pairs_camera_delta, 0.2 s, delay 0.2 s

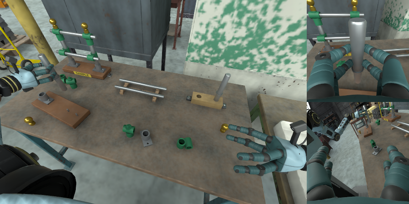R 220 116 383, -95 -11 30, 31 -34 89, 112, tips 19 -66 131, 19 66 131, -19 66 131, -19 -66 131. L -455 -143 631, 38 -53 76, 92 29 -26, 17, tips 19 16 129, 19 -17 130, -19 -16 130, -19 16 130. Base. Camera 609, 0 -66 -75

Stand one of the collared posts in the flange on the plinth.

R: position x=+0 y=+0 z=+0 rotation rx=+0.1 ry=+0.0 rz=+0.0 | L: position x=-111 y=+9 z=+7 rotation rx=-0.1 ry=-6.5 rz=-7.5 grip=-15 thumb thumb_x=+0 thumb_y=-25 thumb_z=-13 index index_x=+0 index_y=+41 index_z=-29 middle middle_x=+0 middle_y=+40 middle_z=-29 ring ring_x=+0 ring_y=-37 ring_z=-24
